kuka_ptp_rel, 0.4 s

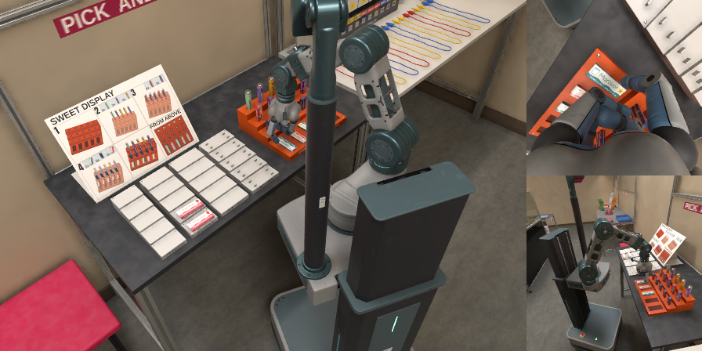R joints 63 -93 19 110 -2 47 8, 464 58 913, 6 6 -100, 91 41 8, 0, tips 0 23 127, 28 0 158, 0 -18 94, -26 0 158. Torso joints 575. Base. Camera -615 425 1875, 68 -18 -71, -31 -95 -6

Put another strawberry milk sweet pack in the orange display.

PTP_REL {A1 -4.98, A2 -4.80, A3 -2.02, A4 0.23, A5 0.73, A6 1.71, A7 23.88}
GRIP(0.2)
